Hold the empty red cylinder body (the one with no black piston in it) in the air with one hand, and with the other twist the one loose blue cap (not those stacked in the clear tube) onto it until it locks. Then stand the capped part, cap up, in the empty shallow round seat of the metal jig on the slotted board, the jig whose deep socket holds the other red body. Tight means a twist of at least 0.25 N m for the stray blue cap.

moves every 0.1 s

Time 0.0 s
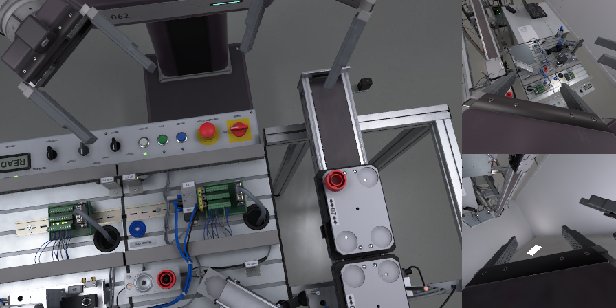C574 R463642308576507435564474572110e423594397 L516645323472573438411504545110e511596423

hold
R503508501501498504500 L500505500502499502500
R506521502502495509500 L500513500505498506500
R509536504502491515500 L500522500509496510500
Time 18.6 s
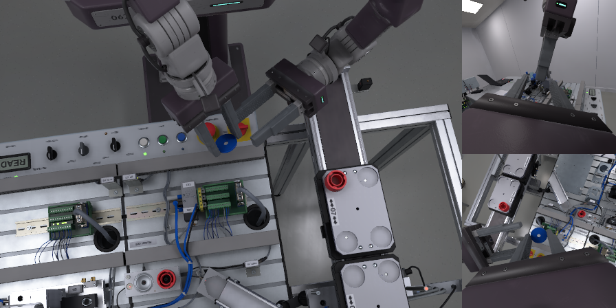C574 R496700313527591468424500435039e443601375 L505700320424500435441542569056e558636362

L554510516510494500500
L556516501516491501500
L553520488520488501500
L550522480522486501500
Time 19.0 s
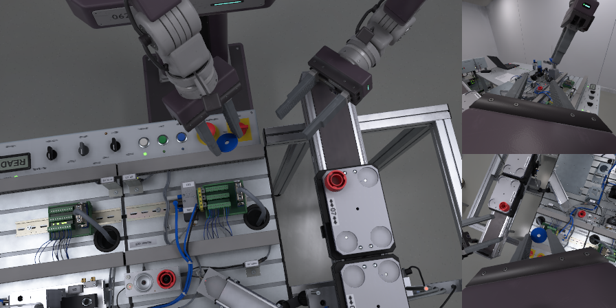C574 R496700313527591468424500435039e443601374 L528706322433513427432527568056e568634375

L549522478522485501500
L546521479520486500500
L541518483518487500500
L533514487515490500500
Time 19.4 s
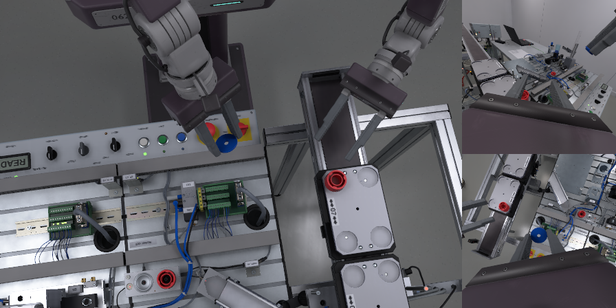C574 R496700313527591468424500435039e443601375 L547715313446534423420507559056e568631377

L524510490511492500500
L515506493507494499500
L506502497503497499500
hold
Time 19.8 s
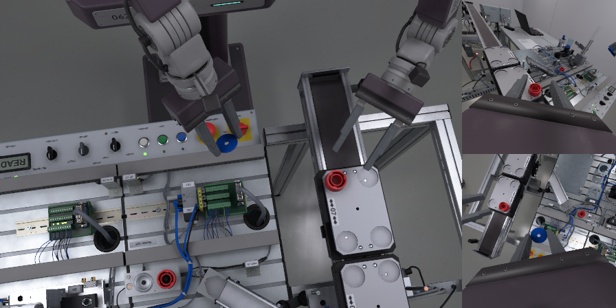C574 R496700313527591468424500435039e443601375 L554718310452542423415500553056e567630376

L499499501
hold
L499500501500500500496
L501506503
L502514503
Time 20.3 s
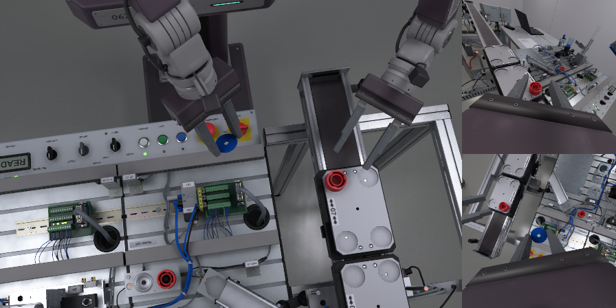C574 R496700313527591468424500435039e443601375 L555720311452542423415500553052e568631376

L499523498
L494527492
L490524487
L488518484
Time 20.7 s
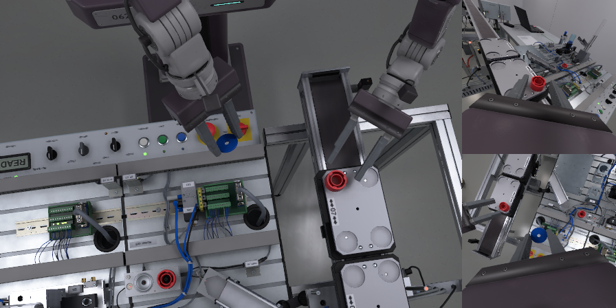C574 R496700313527591468424500435039e443601375 L552731306452542423415500553052e570641372

L489511486
L492507490
L496503495
hold
